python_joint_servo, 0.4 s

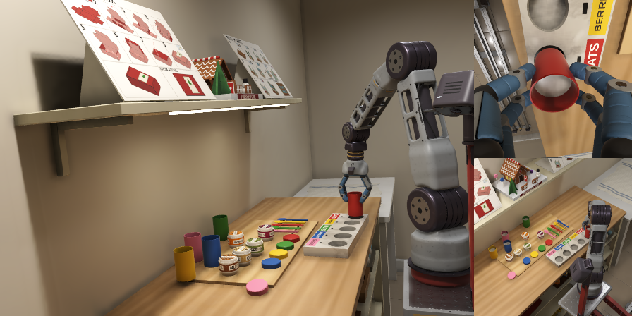R joints 52 6 124 1 44 -49, 574 -334 104, 8 -8 -99, 99 -6 8, 39, tips 19 -27 146, 18 28 146, -18 28 147, -18 -27 146. Torso joints 329. Base. Camera 376 1289 467, 37 -92 -11, -93 -37 -9
arm.servo_j([0.907, 0.111, 2.162, 0.021, 0.759, -0.858])
arm.gripper.move(0.039)
arm.move_thumb(0.019, -0.027, 0.146)
arm.move_index(0.018, 0.028, 0.146)
arm.move_middle(-0.018, 0.028, 0.147)
arm.move_ring(-0.018, -0.027, 0.146)
torso.move(0.329)
base.move(0.000, 0.000, 0.000)

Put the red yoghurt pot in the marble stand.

arm.servo_j([0.907, 0.146, 2.193, 0.028, 0.690, -0.863])
arm.gripper.move(0.024)
arm.move_thumb(0.018, -0.021, 0.145)
arm.move_index(0.018, 0.018, 0.144)
arm.move_middle(-0.018, 0.018, 0.144)
arm.move_ring(-0.018, -0.018, 0.144)
